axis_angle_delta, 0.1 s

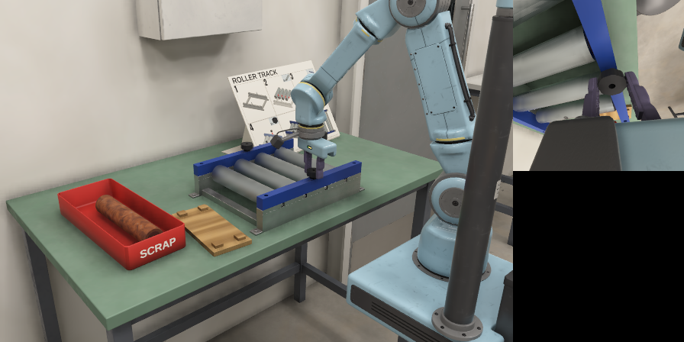R 422 92 109, 0 -1 -100, -99 12 0, 35. Base. Camera -399 951 589, 71 -59 -38, -64 -77 -1

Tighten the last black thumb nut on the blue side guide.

position: -0.2 -0.7 0.1; rotation: 0.00 0.00 -1.00 20.5; gripper: 2.5
base: 0.0 0.0 0.0
